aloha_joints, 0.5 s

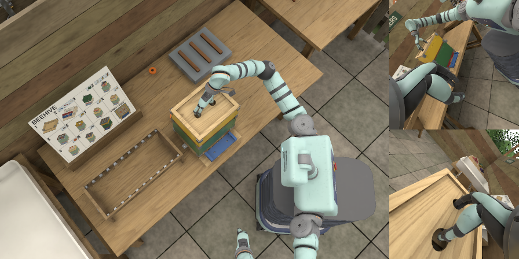R joints 114 83 -51 87 -102 101 142, 606 -262 291, -1 1 -100, 71 71 0, 66, tips 12 -2 104, 18 78 105, 3 77 105. L joints 77 109 -17 107 -69 109 103, 427 297 288, 0 0 -100, -12 99 0, 26, tips 12 -20 104, 17 -58 106, 3 -59 106. Torso joints 56. Base. Camera 599 354 1740, 3 -33 -94, -100 -7 -1
[1.352, 1.909, -0.300, 1.860, -1.210, 1.910, 1.794, 0.32, 0.012, -0.020, 0.104, 0.017, -0.058, 0.106, 0.003, -0.059, 0.106, 1.983, 1.445, -0.890, 1.516, -1.781, 1.765, 2.474, 0.82, 0.012, -0.002, 0.104, 0.018, 0.078, 0.105, 0.003, 0.077, 0.105, 0.056, 0.000, 0.000, 0.000]

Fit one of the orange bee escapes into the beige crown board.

[1.352, 1.911, -0.300, 1.860, -1.209, 1.909, 1.793, 0.32, 0.012, -0.020, 0.104, 0.017, -0.058, 0.106, 0.003, -0.059, 0.105, 2.045, 1.423, -0.908, 1.464, -1.805, 1.825, 2.443, 0.89, 0.013, -0.002, 0.104, 0.018, 0.081, 0.105, 0.003, 0.083, 0.105, 0.056, 0.000, 0.000, 0.000]
